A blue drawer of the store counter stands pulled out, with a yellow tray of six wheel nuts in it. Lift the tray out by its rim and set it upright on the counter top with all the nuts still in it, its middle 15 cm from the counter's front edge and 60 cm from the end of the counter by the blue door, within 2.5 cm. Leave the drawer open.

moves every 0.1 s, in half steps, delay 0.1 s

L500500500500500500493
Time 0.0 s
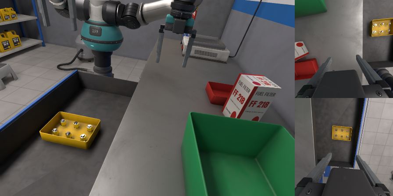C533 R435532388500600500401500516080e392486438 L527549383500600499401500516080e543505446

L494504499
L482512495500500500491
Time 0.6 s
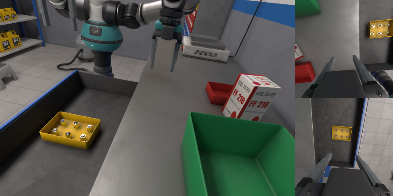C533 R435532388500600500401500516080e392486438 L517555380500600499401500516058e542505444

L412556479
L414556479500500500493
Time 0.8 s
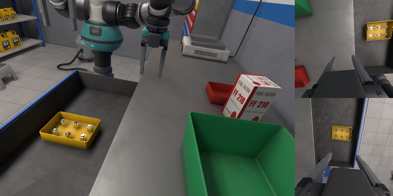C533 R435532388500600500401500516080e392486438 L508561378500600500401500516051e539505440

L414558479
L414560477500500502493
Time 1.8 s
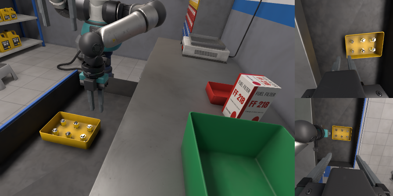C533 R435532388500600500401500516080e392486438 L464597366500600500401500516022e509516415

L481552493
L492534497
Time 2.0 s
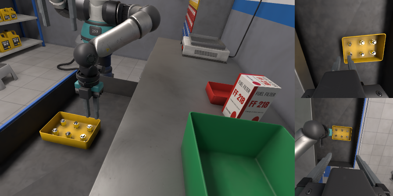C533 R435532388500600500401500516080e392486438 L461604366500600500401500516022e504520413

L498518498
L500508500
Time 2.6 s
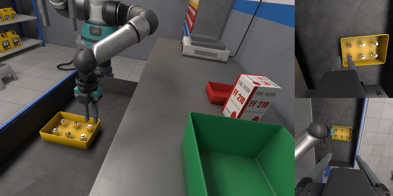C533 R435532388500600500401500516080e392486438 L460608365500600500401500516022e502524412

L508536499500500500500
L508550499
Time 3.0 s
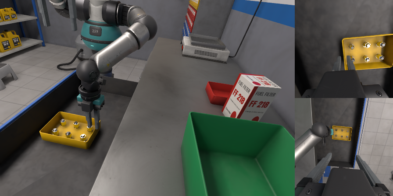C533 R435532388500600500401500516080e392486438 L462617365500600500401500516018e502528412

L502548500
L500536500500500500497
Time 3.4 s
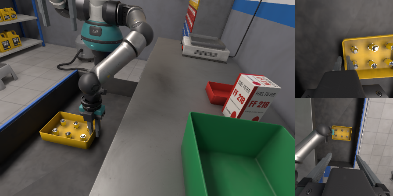C533 R435532388500600500401500516080e392486438 L462626365500600500401500516015e499534411

hold
hold
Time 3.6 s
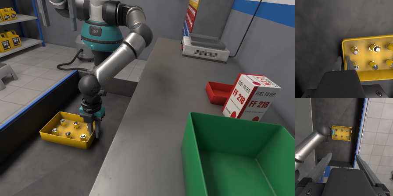C533 R435532388500600500401500516080e392486438 L462628365500600500401500516015e499536411

L500500500500500500485
L500500500
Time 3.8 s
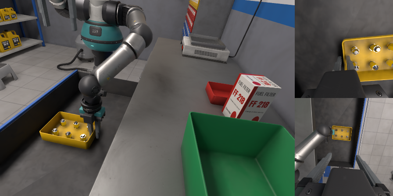C533 R435532388500600500401500516080e392486438 L462628365500600500401500516011e499536411

hold
hold
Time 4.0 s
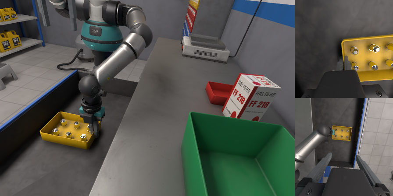C533 R435532388500600500401500516080e392486438 L462628365500600500401500516003e499536411

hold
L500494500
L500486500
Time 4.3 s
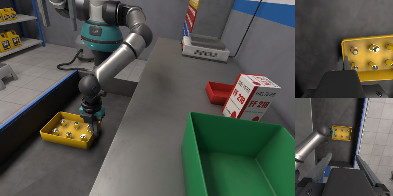C533 R435532388500600500401500516080e392486438 L462628365500600500401500516002e499536411

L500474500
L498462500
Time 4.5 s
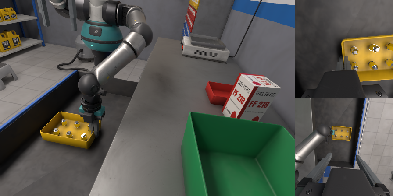C533 R435532388500600500401500516080e392486438 L463626365501600500401501516002e499535411

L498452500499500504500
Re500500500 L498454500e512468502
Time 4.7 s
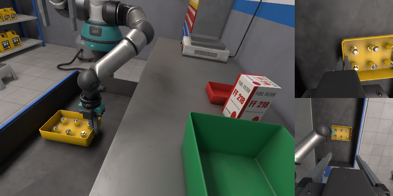C533 R435532388500600500401500516080e392486438 L462622365501600500401501516007e500533411

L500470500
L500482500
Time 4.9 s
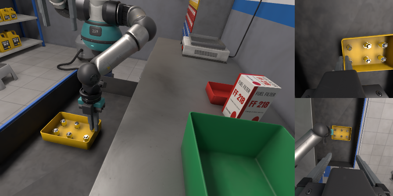C533 R435532388500600500401500516080e392486438 L462617364500600500401500516007e502529412

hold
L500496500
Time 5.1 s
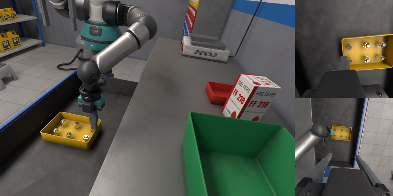C533 R435532388500600500401500516080e392486438 L462615365500600500401500516000e502528412

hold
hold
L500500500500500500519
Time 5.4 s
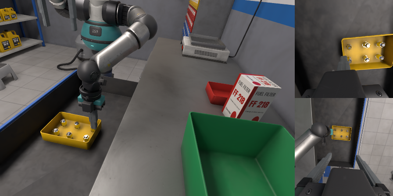C533 R435532388500600500401500516080e392486438 L462615365500600500401500516000e502528412

hold
hold
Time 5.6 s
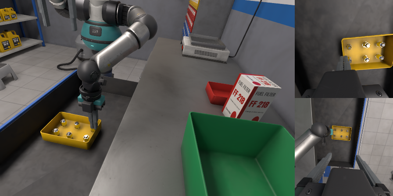C533 R435532388500600500401500516080e392486438 L462615365500600500401500516006e502528412

hold
hold
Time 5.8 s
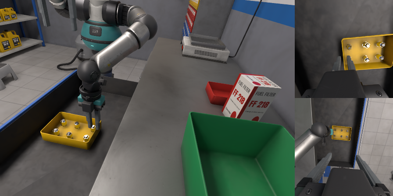C533 R435532388500600500401500516080e392486438 L462615365500600500401500516019e502528412

L502508500
L502518500
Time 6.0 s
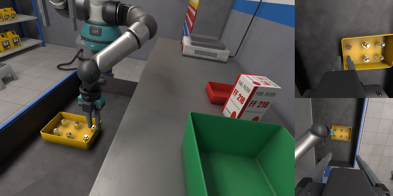C533 R435532388500600500401500516080e392486438 L462615365500600500401500516019e502528412

L504532499
L502544498
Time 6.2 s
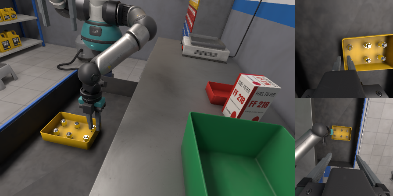C533 R435532388500600500401500516080e392486438 L463618365500600500401500516019e502529412

L502544500
L502536500
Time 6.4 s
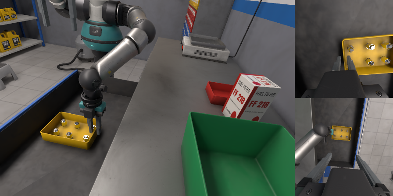C533 R435532388500600500401500516080e392486438 L463623365500600500401500516019e501532412

L500526500
L500516500
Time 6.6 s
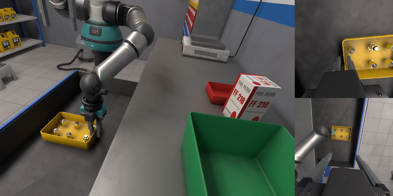C533 R435532388500600500401500516080e392486438 L463627365500600500401500516019e500535412

L500508500
hold
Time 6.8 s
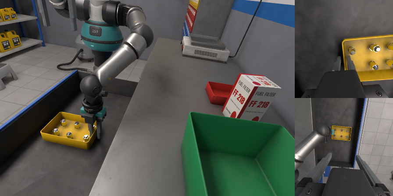C533 R435532388500600500401500516080e392486438 L463628365500600500401500516019e500536412

hold
L500500500500500500481
hold
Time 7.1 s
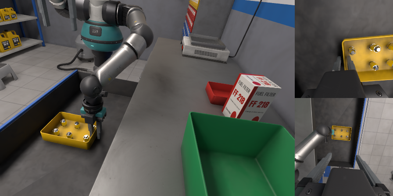C533 R435532388500600500401500516080e392486438 L463628365500600500401500516019e500536412

hold
hold
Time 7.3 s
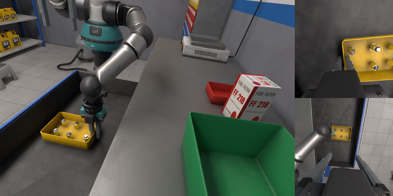C533 R435532388500600500401500516080e392486438 L463628365500600500401500516008e500536412

hold
hold
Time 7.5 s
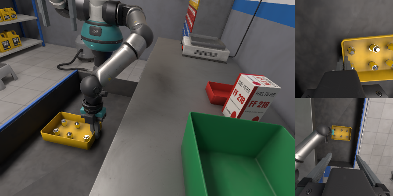C533 R435532388500600500401500516080e392486438 L463628365500600500401500516003e500536412

L500496500
L500492500
L500482500
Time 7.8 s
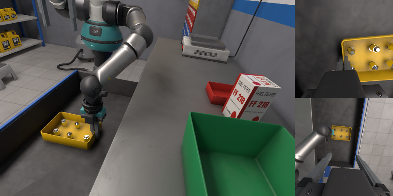C533 R435532388500600500401500516080e392486438 L463628365500600500401500516002e500536412

L498468500
L498458500500500502500
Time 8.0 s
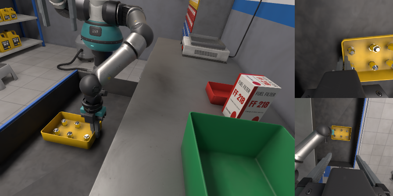C533 R435532388500600500401500516080e392486438 L463627365501600500401501516002e500535411

L498452500e512466500
L500456500e508468501
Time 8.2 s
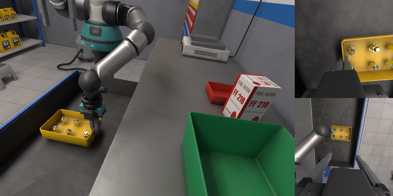C533 R435532388500600500401500516080e392486438 L463623365501600500401501516002e501533412

L500468500
L500482500
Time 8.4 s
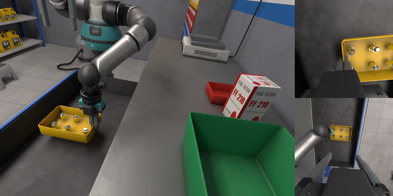C533 R435532388500600500401500516080e392486438 L463618364501600500401501516002e502529412

hold
L498496500501500504500
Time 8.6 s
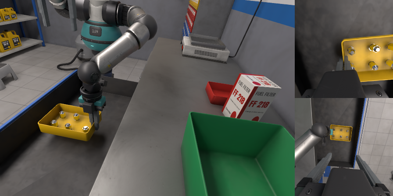C533 R435532388500600500401500516080e392486438 L463616365501600500401501516002e502528412

hold
hold
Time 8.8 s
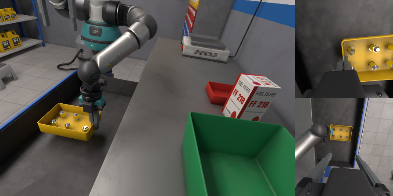C533 R435532388500600500401500516080e392486438 L463616364501600500401500516002e502528412

L500488502
L499472504
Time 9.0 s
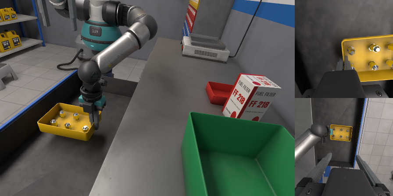C533 R435532388500600500401500516080e392486438 L463616364500600500401500516002e502528412

L499450508
L502434512
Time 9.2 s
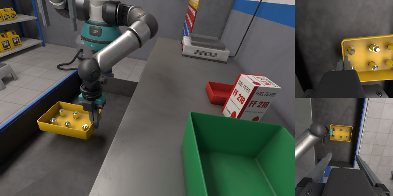C533 R435532388500600500401500516080e392486438 L463613365500600500401500516002e503526412

L510418514
L520408517e536448519
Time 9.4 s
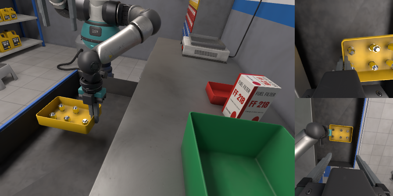C533 R435532388500600500401500516080e392486438 L464606366500600500401500516002e506522413

L538408518e545446527
L558418517
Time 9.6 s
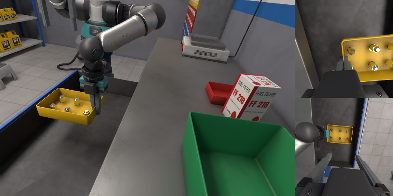C533 R435532388500600500401500516080e392486438 L466596368500600500401500516002e510516415

L575434515
L587452513
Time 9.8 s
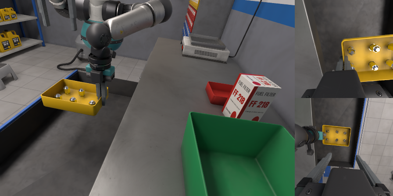C533 R435532388500600500401500516080e392486438 L472587370500600500401500516002e516511419

L596470510
L600482507e557502541
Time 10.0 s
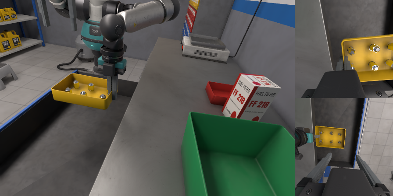C533 R435532388500600500401500516080e392486438 L482581371500600500401500516002e523510424

L602490507e553508540
L602494507e549514539
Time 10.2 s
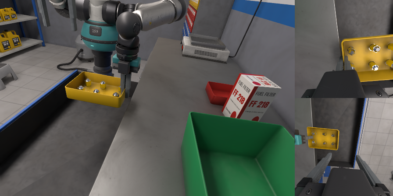C533 R435532388500600500401500516080e392486438 L493580372500600500401500516002e529510428

L602498505499500504500e547526537
L602498505
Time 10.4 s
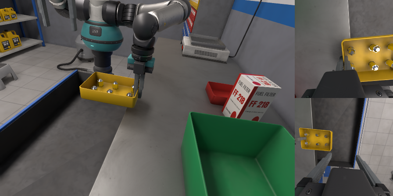C533 R435532388500600500401500516080e392486438 L504579373500600500401500516002e535512433

L602498505
L600498505
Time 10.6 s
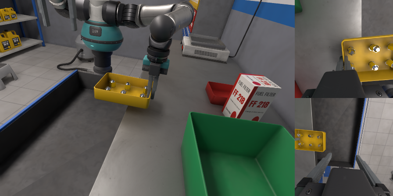C533 R435532388500600500401500516080e392486438 L516579373499600500401499517002e540515437

L602500505
L600502507
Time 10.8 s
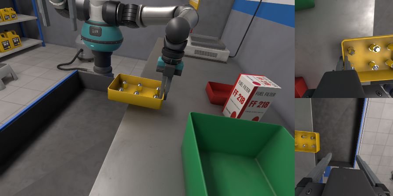C533 R435532388500600500401500516080e392486438 L527579374499600500401499517002e543517440

L594506506
L582512504
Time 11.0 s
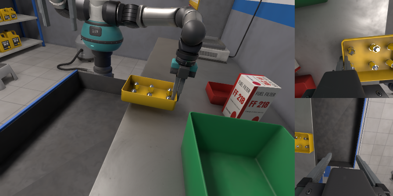C533 R435532388500600500401500516080e392486438 L539580375499600500401499517002e544519442

L564518503
L546520503
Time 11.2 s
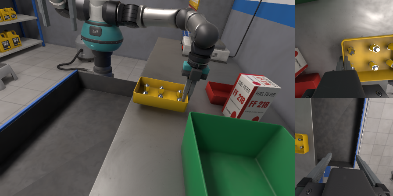C533 R435532388500600500401500516080e392486438 L548581375499600500401499517002e545520443

L526518502e498502500
L510516501e498500498
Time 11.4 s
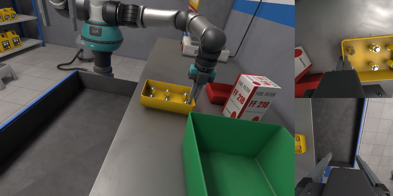C533 R435532388500600500401500516080e392486438 L554584375499600500401499516002e545521442

L502508500e498500498
hold
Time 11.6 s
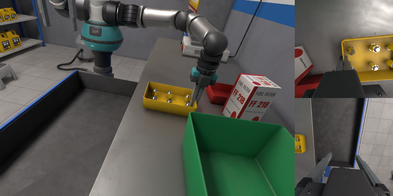C533 R435532388500600500401500516080e392486438 L555586376499600500401499516002e545521442

hold
hold
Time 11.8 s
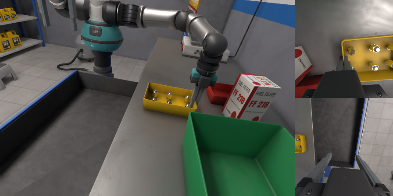C533 R435532388500600500401500516080e392486438 L555586375499600500401499516002e545521442

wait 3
L496496501
hold
